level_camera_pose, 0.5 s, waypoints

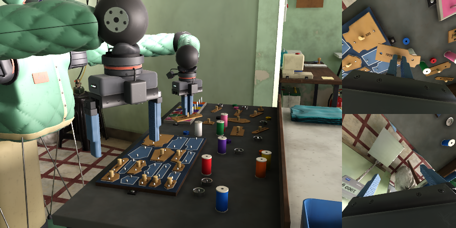R -81 209 577, 0 100 0, 78 0 63, 110. L 59 344 1278, 0 100 1, 82 -1 57, 11. Camera 1250, 0 27 96, 100 1 0
R480552394500600500578500563110 L515586570500600501582499557011

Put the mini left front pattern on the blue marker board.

L506592550500600500534500594000
